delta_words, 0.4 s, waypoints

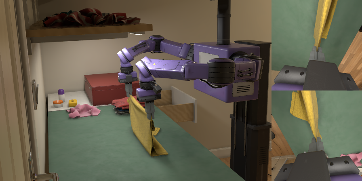R -50 435 1815, 6 100 2, -97 6 -24, 4. L 47 435 1415, 6 100 1, 97 -6 24, 5. Base. Camera 1398, -1 22 97, 100 4 0

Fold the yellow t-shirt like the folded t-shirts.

R left 13 down 16 near 3 open 2 L left 13 down 15 near 4 tipaway 0 open 2 B500500500
